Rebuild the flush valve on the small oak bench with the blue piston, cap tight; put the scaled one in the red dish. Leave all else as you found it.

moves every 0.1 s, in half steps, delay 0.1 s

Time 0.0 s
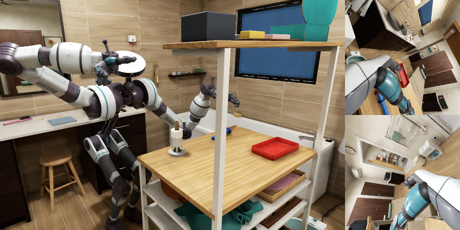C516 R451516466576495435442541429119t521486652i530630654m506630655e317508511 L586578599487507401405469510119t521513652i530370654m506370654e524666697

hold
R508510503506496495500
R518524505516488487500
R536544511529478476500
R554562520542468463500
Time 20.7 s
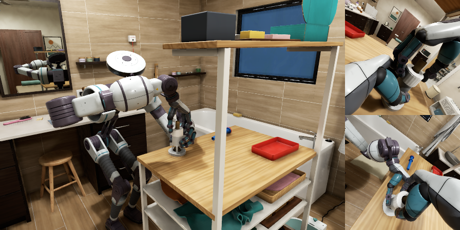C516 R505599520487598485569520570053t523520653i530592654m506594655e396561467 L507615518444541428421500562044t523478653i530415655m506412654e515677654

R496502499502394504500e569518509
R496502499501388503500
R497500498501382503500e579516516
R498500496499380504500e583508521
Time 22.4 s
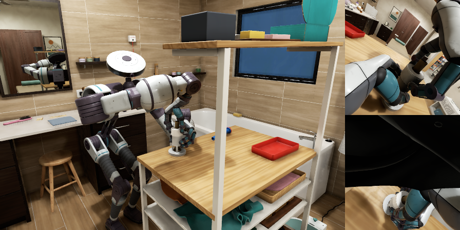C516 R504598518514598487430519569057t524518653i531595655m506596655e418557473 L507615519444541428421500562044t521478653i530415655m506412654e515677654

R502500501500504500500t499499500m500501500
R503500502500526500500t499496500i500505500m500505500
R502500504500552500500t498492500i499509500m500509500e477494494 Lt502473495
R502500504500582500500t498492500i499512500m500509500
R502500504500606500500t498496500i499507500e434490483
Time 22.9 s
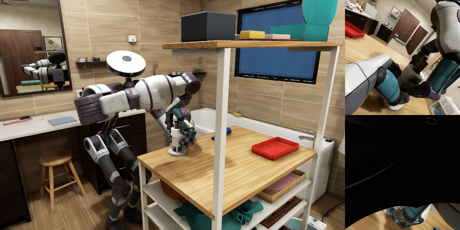C516 R505599519509598483450519584069t523513653i530602655m506602655e414557471 L507615518444541428421500562044t522479653i530415655m506413654e515677654

R503500502501618498500i500502500m500502500e425482485
R504498501499620497500
R508502503501616496500i500498500e425476492
R506504502502608497500i500499500m498502500e432472497
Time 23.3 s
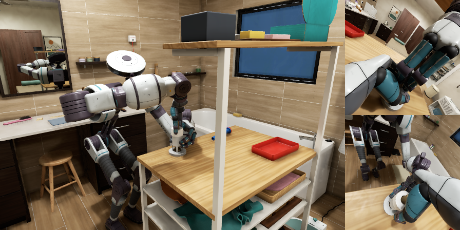C516 R505598519493598481530521593075t521510653i530606655m507605655e399552469 L506615519443540428422500562044t521479653i530415655m506413654e514677655

R506498499501602496500
R504498498501596496500e449468504
R504500498501592496500
R505500493499590497500e467460509
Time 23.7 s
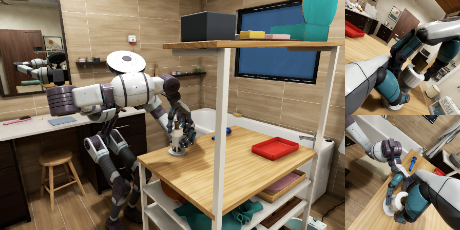C516 R506598520482598490585520549074t521511653i530605655m507604655e389545469 L507615518443540428422499562044t522479653i530415655m506413654e515677654

R505502493499590497500e484458513
R503502495498590499500m499502500
R502502497498590499500e512498501
R501500496498592499500e529526493
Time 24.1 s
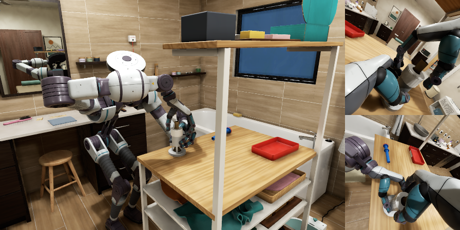C516 R506598519481598503597520486074t521511653i530604655m505606655e388539471 L506615518443541428421500562044t522479653i530415655m506413654e515677654

R500502493498596499500m501500500
R500502493497598501500m501499500
R498498496497600501500i499502500 Lt503472494
R497498498497604501500e561458525
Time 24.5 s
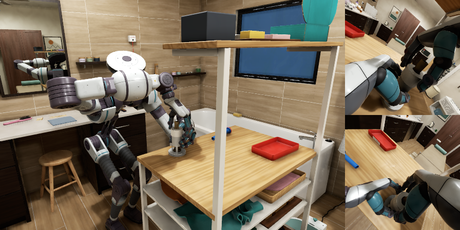C516 R506599518488598516564520426075t521511653i530605655m506606655e396538473 L506615518444541428421500562044t522479653i530415655m506413654e515677654

R496500495498608503500e569454530
R495500497498610503500
R494500498498606503500i501499500e566468531
R494500498498588503500
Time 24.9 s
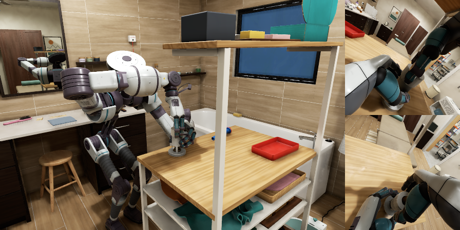C516 R506598518503598520492520402075t521511653i529606655m506605655e409531478 L506615518444541428421500562044t522479653i530415655m506413654e515677654

R496498499498564503500
R497500501499534504500
hold
hold
